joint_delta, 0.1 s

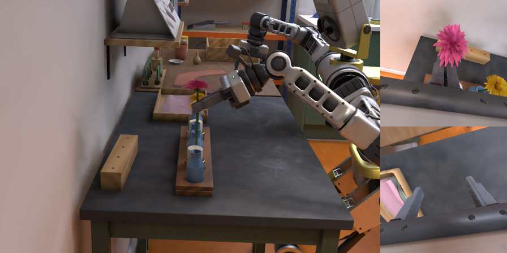R joints 133 79 -109 123 -77 98 -52, 352 -325 912, 17 2 -99, -98 -11 -17, 80. L joints 142 98 -110 112 -108 66 23, 458 497 1014, 86 13 -50, 15 -99 0, 2. Torso joints 235. Base. Camera 346 1585 1352, 11 -94 -33, -99 -13 3

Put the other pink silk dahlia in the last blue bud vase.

L497503498502497496501503
